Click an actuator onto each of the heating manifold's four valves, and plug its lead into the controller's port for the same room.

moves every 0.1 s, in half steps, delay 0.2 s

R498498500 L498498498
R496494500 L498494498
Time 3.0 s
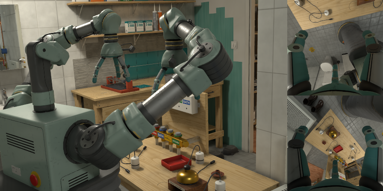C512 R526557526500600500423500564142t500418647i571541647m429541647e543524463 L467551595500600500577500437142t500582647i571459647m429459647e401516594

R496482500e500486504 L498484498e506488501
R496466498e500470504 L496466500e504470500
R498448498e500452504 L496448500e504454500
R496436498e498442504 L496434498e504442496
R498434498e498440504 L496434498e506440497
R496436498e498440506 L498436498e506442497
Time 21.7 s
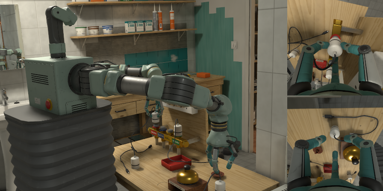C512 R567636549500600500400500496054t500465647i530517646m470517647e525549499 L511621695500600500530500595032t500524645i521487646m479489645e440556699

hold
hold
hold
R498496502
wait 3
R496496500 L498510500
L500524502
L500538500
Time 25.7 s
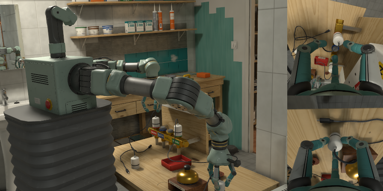C512 R568654548500600500400500496034t500475646i521512646m479512646e529553505 L507610693500600501530499595051t500533646i529483646m471484646e436551703

R498412502 L347464477t500501500
R496376502t500536476 L355464484
R491354513 L382470490e419498535
R479352530500502500500 L414478493
R462374565500504500500e506478504 L450488496
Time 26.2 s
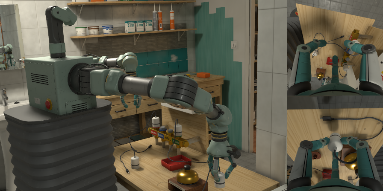C512 R567643549500600500400500496032t500476645i521512645m479513645e526550501 L478602686501600501530499595054t500535646i530483647m469482646e414548717

R446404596e523476534 L476494500
R432436621498506502500e539472560
R422460634e552478579
R418474638500506502500e554478595
R416478637500506500500e554480603
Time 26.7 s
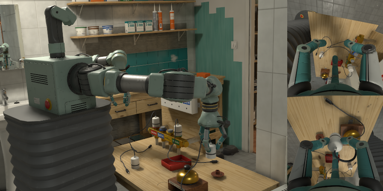C512 R560619562501600501400501498032t500476645i521512645m479513645e527545501 L467599685500600501530500595054t500535646i530483647m469482646e406547720

R418478636500506500500
R418478636500506500500
R418478638502506500500
R418480638502506500500t500538475i457475460m543474460
R418478638502506500500
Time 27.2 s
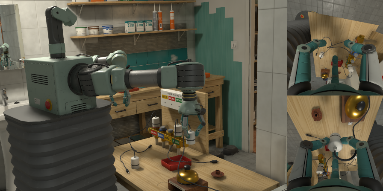C512 R544614591500600499400500503032t500476645i521512645m479513645e537541522 L467600685500600500530500595054t500535646i530483647m469482646e406547720

R420478638500506500500
R424482640500506500500
R430488643500506500500e494494662
R443498648502506502500
R459508651502506500500
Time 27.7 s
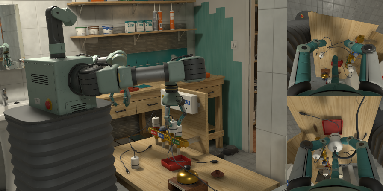C512 R528611620500600500400500507032t500476645i521512645m479513645e543540552 L467600685500600500530500595054t500535646i530483647m469482646e406547720

R483516651502506500500
R505522651
R531526633502504500500
R549528611
R546530572
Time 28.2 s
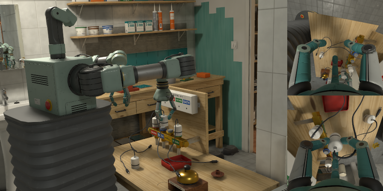C512 R520612649500600499401500511032t500476645i521512645m479513645e537542584 L466600686500600500530500595054t500535646i530483647m469482646e406548720

R533532539
R515524511
hold
hold
hold
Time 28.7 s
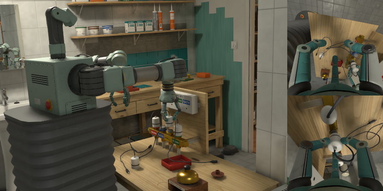C512 R528619668499600500401499512032t500476645i521512645m479513645e531547598 L466600686500600500530500595054t500535646i530483647m469482646e406548720

hold
R500498498
hold
L500498496
R498496498 L501498494
hold
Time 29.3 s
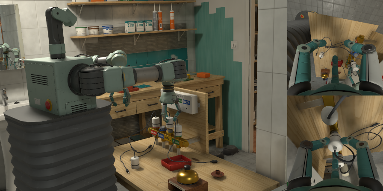C512 R528620668500600500401500512032t500476645i521512645m479513645e531547598 L466600686500600500530500595054t500535646i530483647m469482646e406548720

hold
hold
R501510494
R503522492
R505536492
R502540494500502500500
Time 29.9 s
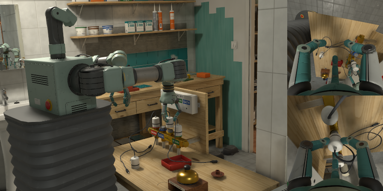C512 R528620668500600500401500512032t500476645i521512645m479513645e531547598 L467600685500600500530500595054t500535646i530483647m469482646e406548720

R500540496
R498538498
R498534496
R498542496
hold
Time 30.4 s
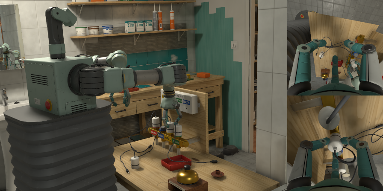C512 R529627668500600501401500513032t500477645i521512645m479513645e531552598 L467600685500600500530500595054t500535646i530483647m469482646e406548720

R501540494
hold
hold
hold
hold
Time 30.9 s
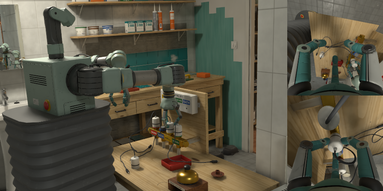C512 R529628668500600501401500513032t500477645i521513644m480513645e531553599 L466599685500600500530500595054t500535646i530483647m469482646e407548720

R498516496
R498494496
R498490498
hold
hold
hold
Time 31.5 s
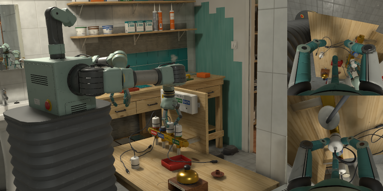C512 R529628668500600500401500513032t500477645i521513645m480513645e531552599 L467600686500600500530500595054t500535646i530483647m469482646e406548720

hold
L498498498
R498496498
R498500498
R498502498t500521490i474485485m526484485
Rt500499500i499500500m501500500
Rt500499500i501500500m499500500
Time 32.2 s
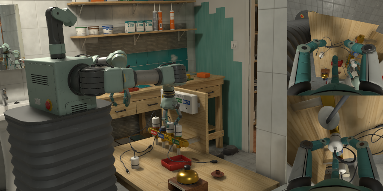C512 R529628668500600500401500513032t500477645i521513645m480513645e531552598 L467600685500600500530500595054t500535646i530483647m469482646e406548720

Rt500498500i502501500m498501500
Rt500497500i502501500m498501500
Rt500494500i505503500m494503500
Rt500493501i506503501m494503501
hold
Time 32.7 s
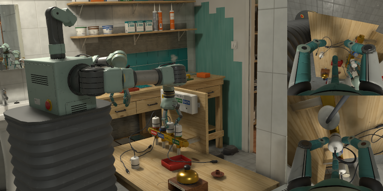C512 R529628668500600500401500513040t500472645i524515646m476515646e531552598 L467600685500600500530500595054t500535646i530483647m469482646e406548720

Rt500497501
hold
R498482498m499500500
R500454498
R495418494500498500500t500499500i501500500m498500500
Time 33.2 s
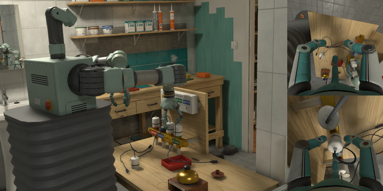C512 R529628668500600500401500513052t500466646i530517647m471518647e531552598 L467600685500600500530500595054t500535646i530483647m469482646e406548720

R483386487500494500500m499500500
R457388468500480500500t500499500
R421420441500458500500
R395466415500434500500
R386500398498416500500
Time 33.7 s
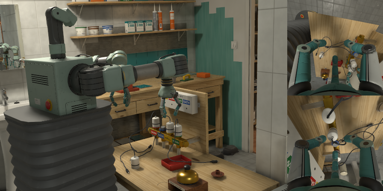C512 R525610665500600501400500507054t500465647i530517647m470518647e532542596 L467600685500600500530500595054t500535646i530483647m469482646e406548720

R391516392498408500500
R397524393498402500500
R401526393500402502500
R404528396500402502500
R406540398498402502500
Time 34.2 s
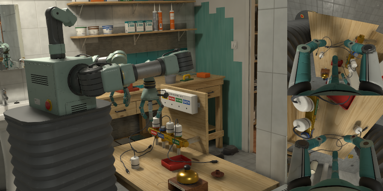C512 R503611645501600500415501448054t500465647i530517647m470518647e537537586 L467600685500600500530500595054t500535646i530483647m469482646e406548720

R412562402498402500500
R425584417498410500500
R445598439500422502500
R467594465500442502500
R483576483500460502500
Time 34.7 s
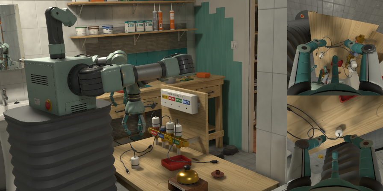C512 R485623625501600500468500405054t500465647i530517647m470518647e537541584 L467600685500600500530500595054t500535646i530483647m469482646e406548720

R495548494500478500500
hold
R498506498
hold
hold
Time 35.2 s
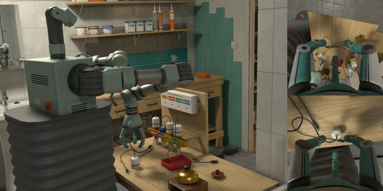C512 R482636622500600500491500400054t500465647i530517647m470518647e537550587 L467600685500600500530500595054t500535646i530483647m469482646e406548720

hold
hold
hold
R500498498
R500498496
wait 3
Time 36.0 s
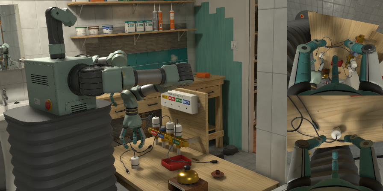C512 R482636622500600500491500400054t500465647i530517647m470518647e537551587 L467600685500600500530500595054t500535646i530483647m469482646e406548720

R499518494e500508500
R499540490
R499570490
R501588492
R500582496
R500564496t500504500i496498500m504498500
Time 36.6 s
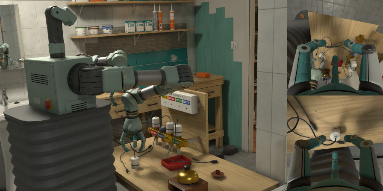C512 R482641621500600500491500400054t500465647i530517647m470518647e536554587 L467600685500600500530500595054t500535646i530483647m469482646e406547720

R498534498t500512500i490494500m511494500
Rt500512500i490494500m511494500
Rt500511500i490494500m510494500
Rt500508496i489494494m511493494
Rt500521488i472484481m528482480
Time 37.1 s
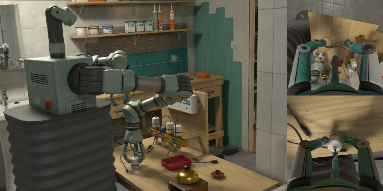C512 R482654621500600500491500400037t500474647i523513647m477514647e535564587 L467600685500600500530500595054t500535646i530483647m469482646e406547720

R500500498t500534477i459476463m541475462
Rt500537475i458476461m543475460
R498494498m542476461
R498474498
R498448498500498500500t500535476i458476462
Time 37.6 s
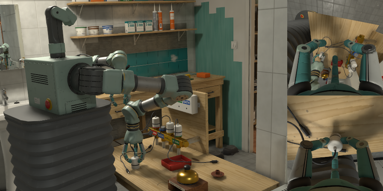C512 R483654621500600500491500400032t500476645i521512645m479512645e535564587 L467600685500600500530500595054t500535646i530483647m469482646e406547720

R500408500500490500500
R500376502500478500500e510394503
R507358517500452500500
R513362535500428500500
R523386560500412500500
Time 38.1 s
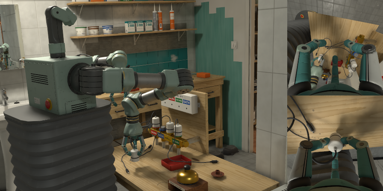C512 R483642621500600500496500400032t500477645i521512645m479512645e536555586 L467600685500600500530500595054t500535646i530483647m469482646e406547720

R531416579500406500500
R538444592500404500500
R542464598500402500500
R544476600500400500500
R544480598500400500500
